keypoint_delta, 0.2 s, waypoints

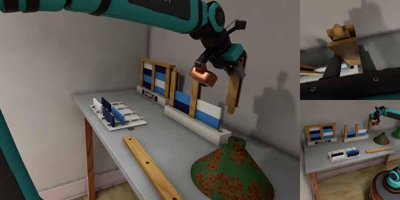R 291 102 660, 65 67 37, 50 0 -87, 34. Base. Camera 371, 1 30 95, 100 -5 0

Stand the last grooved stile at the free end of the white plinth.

R491505513518499472484500531 B500500500
